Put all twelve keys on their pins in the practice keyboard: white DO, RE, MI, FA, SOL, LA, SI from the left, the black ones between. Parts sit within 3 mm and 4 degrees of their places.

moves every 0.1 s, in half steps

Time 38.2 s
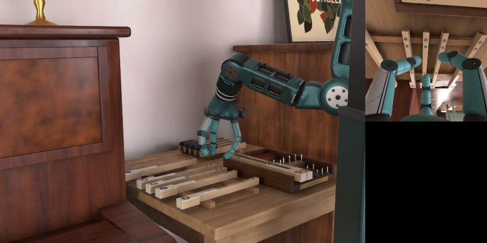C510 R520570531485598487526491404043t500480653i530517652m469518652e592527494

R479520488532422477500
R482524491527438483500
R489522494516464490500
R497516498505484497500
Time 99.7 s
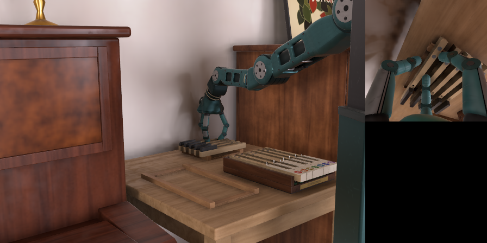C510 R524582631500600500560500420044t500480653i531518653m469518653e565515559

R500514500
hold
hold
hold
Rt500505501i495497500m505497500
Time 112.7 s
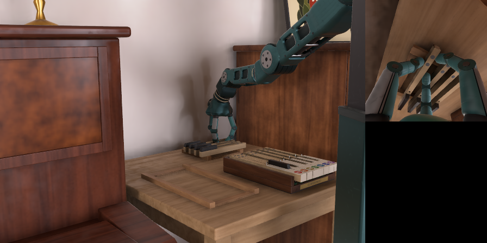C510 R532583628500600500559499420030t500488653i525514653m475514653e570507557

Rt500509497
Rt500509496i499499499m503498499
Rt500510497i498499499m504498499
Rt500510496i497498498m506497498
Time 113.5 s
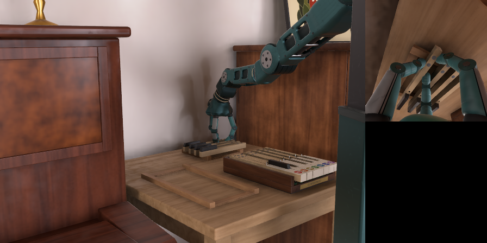C510 R532583628500600499559499420027t500491653i525514652m476514653e570507557

R500488500e501494498
R500474500e501478498
R500458500e501470496
R501448498e502470494
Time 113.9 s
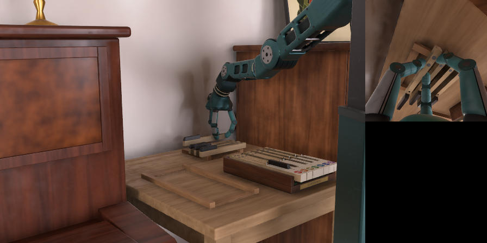C510 R532576628500600500559500420027t500491653i525514652m475514652e570504556

R501454498e502466497
R501460498e501462498
R501466498e499458502
R500478500e496454505
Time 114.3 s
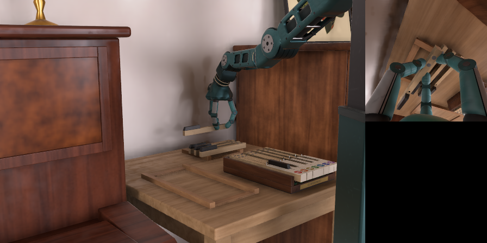C510 R532568628500600500559499420027t500491653i525514652m475514652e570496556

hold
hold
hold
hold
hold
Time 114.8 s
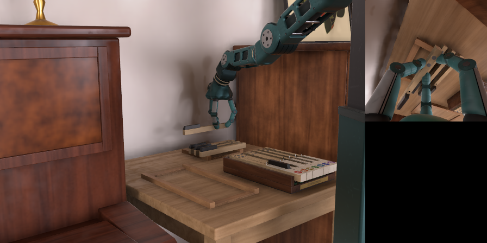C510 R532568628500600500559499420027t500491653i525514652m475514652e570493556

R503498487497492498500
R507498469491484495500
R512500443485472493500
R517498421481460492500
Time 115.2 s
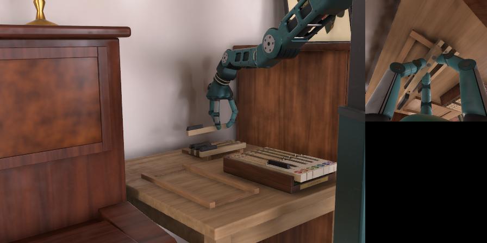C510 R533567622504600494568493427027t500491653i525514652m475514652e571498553

R520498404481452492500
R521496399483446496500
R524498396487442500500
R525496395491440505500
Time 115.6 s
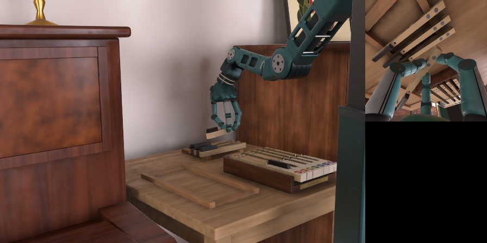C510 R537567601510598486590485459027t500491653i525514652m475514652e576512542

R524496393495436506500
R525496395498434509500
R525498395501434511500
R525498395504436514500
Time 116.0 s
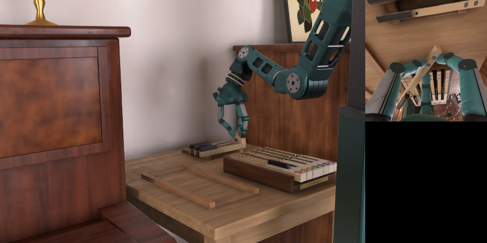C510 R542566578509599492599491505027t500491653i525514652m475514652e583524527

R525496395509434515500
R525498398510436516500
R526504410507444513500
R523512426503454510500
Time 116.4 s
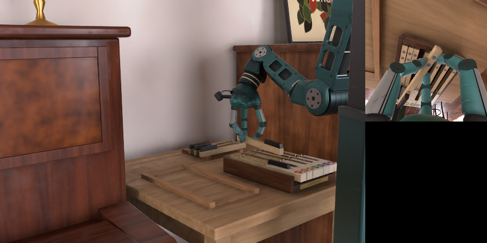C510 R546566557500600502588499548027t500491653i525514652m475514652e591531510

R516516454499470504500
R507516478497486500500
R503508492498496499500
hold
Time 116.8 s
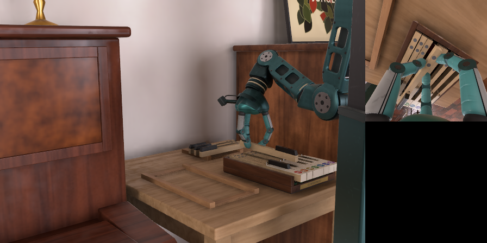C510 R548568551498600502580500560027t500491653i525514652m475514652e593532505

R500500500
hold
R500500500
R500506500501500498500
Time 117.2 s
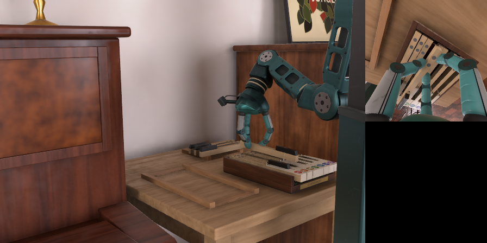C510 R548568551498600502580500560027t500491653i525514652m475514652e593532505

R500512500502500497500
R498514499
R500512500
R500512500
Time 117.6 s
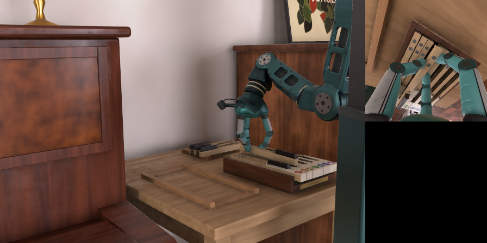C510 R548571551499600503580499560027t500491653i525514652m475514652e593533504

R500512500502500501500
R501510498503500502500
R501508498505500504500
hold
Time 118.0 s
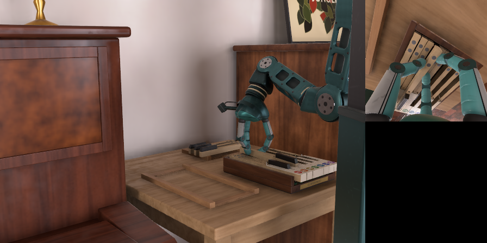C510 R548573550498600505580499560027t500491653i525514652m475514652e594533502

R500502500502500501500
hold
hold
Rt500497499i505503500m495503500
Rt500496499i504503499
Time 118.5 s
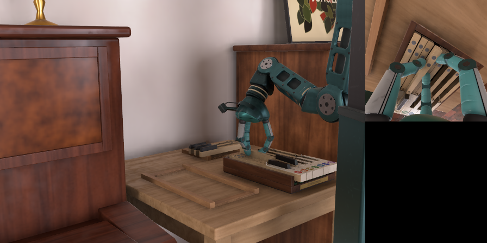C510 R548574550497600506580499560029t500490653i525514652m475514652e595533502

Rt500496499m496502499
Rt500496499i505503500m495503500
Rt500494500i503502501m498501500
Rt500493501i501501501
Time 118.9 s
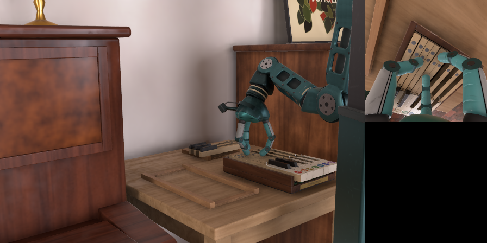C510 R548574550497600506580499560041t500484651i531518652m469518652e595533502

Rt500496501
hold
hold
R502490501
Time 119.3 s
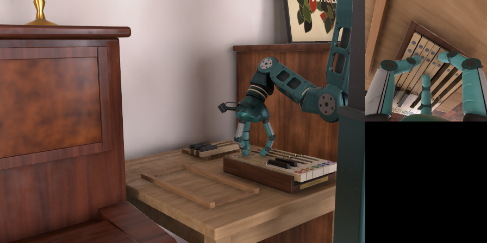C510 R548573550497600506580499560044t500480652i530518653m469518652e595533502

R499480507500504500500
R494474526498518499500
R490476548497534495500
R483484576493554492500
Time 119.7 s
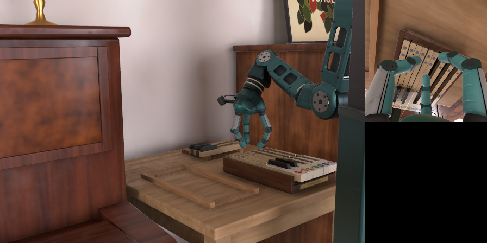C510 R547568558501600504589497545044t500480652i530517653m469518652e592532506

R480492596492568494500
R478498608492574494500
R480498609494576495500
R478498608494576498500
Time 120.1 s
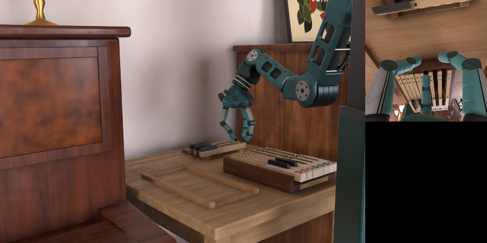C510 R544568580505600496600495492044t500480652i530517653m469518652e586527521

R478500608497574500500
R480502609499570502500
R481504610502568501500
R480508609506566499500
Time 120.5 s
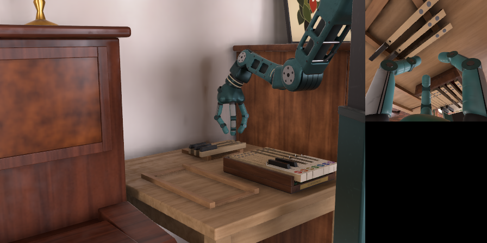C510 R540569604501600492583494444043t500480652i530517653m469518652e581517536

R480514605510560500500
R484522587513546500500
R489526565513532500500
R491526537510518500500
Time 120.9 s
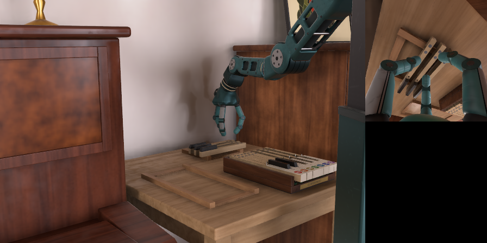C510 R537573621500600498561498421043t500480652i530517653m469518652e575506548

R496520515507508501500
R500512503
hold
hold
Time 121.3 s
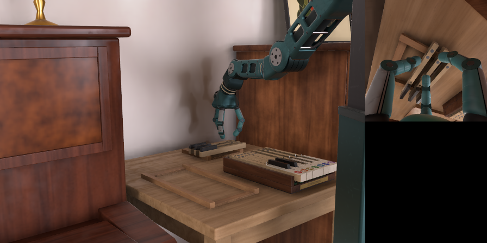C510 R537575622500600500560500420043t500480652i530517653m469518652e575505548

hold
R498516503
R496530505500502500500
R498532503
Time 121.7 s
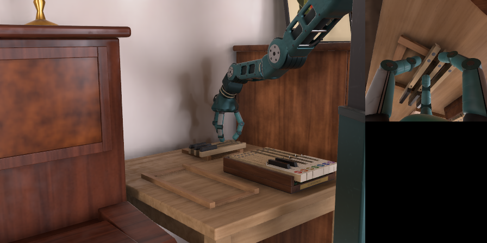C510 R537579622500600500559500419043t500480652i530517653m469518652e574503550

R499524502
R499518502
R498512503
hold
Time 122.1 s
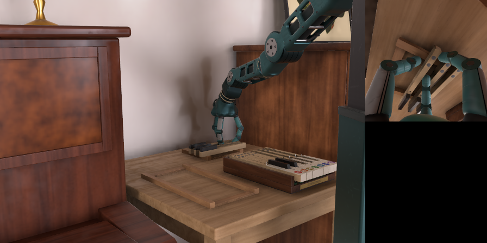C510 R537583623500600500559500419043t500480652i530517653m469518652e572499553

hold
hold
hold
Rt500505500i495497500m504498500
hold
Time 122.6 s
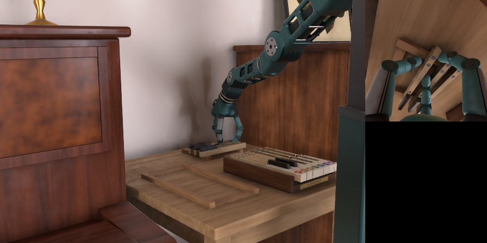C510 R537583623500600500559500419039t500483652i528516653m471517652e572498553

Rt500505501i495497500m504498501
Rt500506500i497498500m505497500
Rt500507499m504498500
Rt500508498
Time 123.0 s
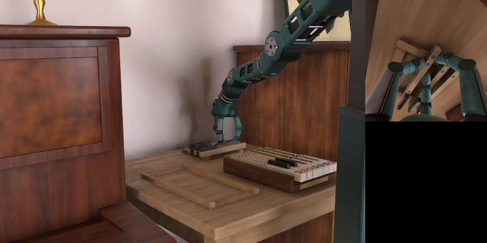C510 R537583623500600500559500419029t500488653i525514653m475515653e572498553

Rt500509497i499499500m503498500
Rt500509497i498499500m505497500
Rt500510496i497498499m506496499
Rt500511495i495497499m507496498
Rt500513493i494497498
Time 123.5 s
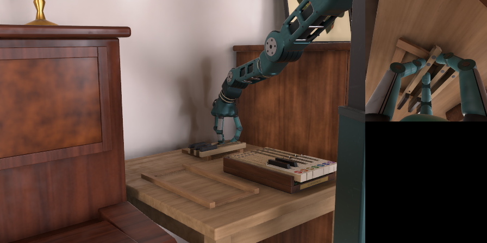C510 R536583623500600500559500419028t500490653i525514653m475514654e572498553

Rt500514492
hold
R500490500e501492498
R500476500e501478498
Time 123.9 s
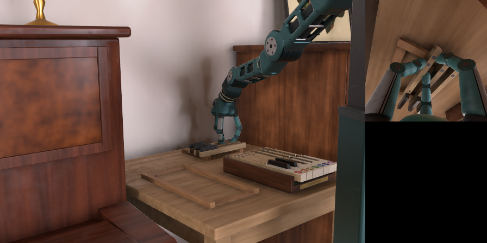C510 R536581623500600500559500419027t500491653i524514653m475514654e572498553

R500464500e502468497
R501466498e501464498
R501478498e500474500
Re500490500
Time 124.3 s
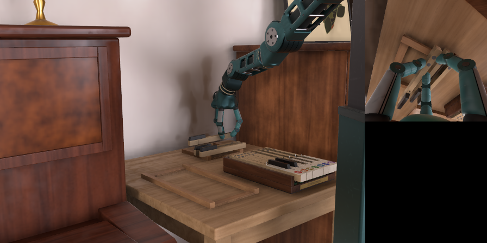C510 R537575622500600500559500419027t500491653i524514653m475514654e572491553

hold
hold
hold
R500496500
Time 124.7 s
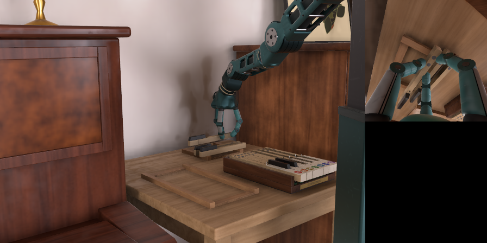C510 R537575623500600500559500419027t500491653i524514653m475514654e572492553

R498488499500498500500
R501478493498496499500
R508470473492484497500
R517466447486470492500
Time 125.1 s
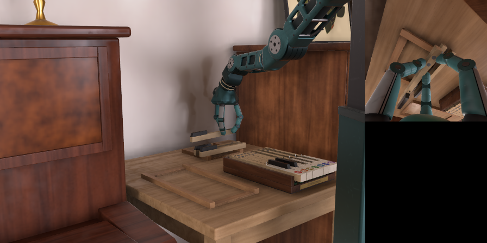C510 R538571619502600497566496425027t500491653i524514653m475514654e574497549

R526470419483450489500
R533480398485434490500
R537488389488426493500
R536492388492422497500
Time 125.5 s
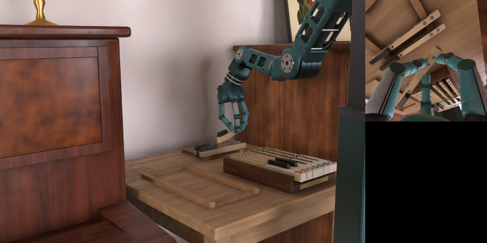C510 R544566597512599492592486464027t500491653i524514653m475514654e580509537

R536496388496418502500
R539496388498416506500
R539496388500416510500
R539498388502418514500
